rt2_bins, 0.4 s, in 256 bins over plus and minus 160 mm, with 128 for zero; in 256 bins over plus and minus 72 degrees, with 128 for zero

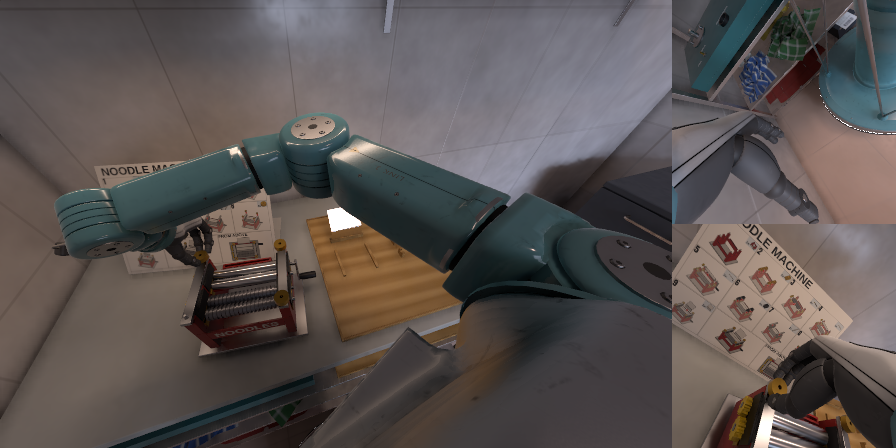R 553 -28 971, 0 1 -100, 72 -69 0, 20, tips 13 28 124, 23 62 125, 6 63 126. L 25 337 610, -38 27 -89, -88 21 44, 96, tips 15 12 123, 21 -106 124, 4 -106 125. Base. Head -41 45. Camera 133 -53 1358, 54 -47 -70, -66 -75 0

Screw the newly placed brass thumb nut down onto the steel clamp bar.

0 128 128 128 128 128 127 198 124 116 131 129 134 130 128 135 130 128 128 128 128 128 128 0 128 128 128 128 128 128 128 128 128 128 128 128 128 128
